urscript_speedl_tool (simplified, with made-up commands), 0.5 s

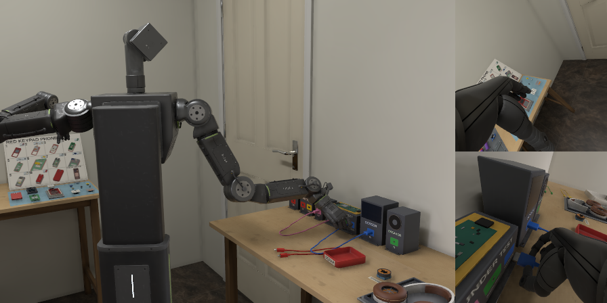R 431 596 1544, 40 89 21, 46 0 -89, 8, tips 14 25 91, 16 52 92, 6 39 52, -9 37 47, -18 35 42. L -723 279 1848, 0 100 0, -2 0 -100, 81, tips 13 10 103, 18 -89 104, 3 -90 105, -11 -90 102, -24 -88 86. Base. Camera 623, 0 18 98, 100 2 0

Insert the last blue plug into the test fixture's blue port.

right: speedl(in_tool([0.009, -0.004, 0.002, 0.19, -0.06, 0.18]), a=5)
right: rq_move(255)
right: set_thumb([0.000, 0.000, 0.000])
right: set_index([0.000, 0.000, 0.000])
right: set_middle([0.000, 0.000, 0.000])
right: set_ring([0.000, 0.000, 0.000])
right: set_little([0.000, 0.000, 0.000])
left: speedl(in_tool([0.000, 0.000, 0.000, 0.00, 0.00, 0.00]), a=5)
left: rq_move(0)
left: set_thumb([0.000, 0.000, 0.000])
left: set_index([0.000, 0.000, 0.000])
left: set_middle([0.000, 0.000, 0.000])
left: set_ring([0.000, 0.000, 0.000])
left: set_little([0.000, 0.000, 0.000])
set_base([0.000, 0.000, 0.000])
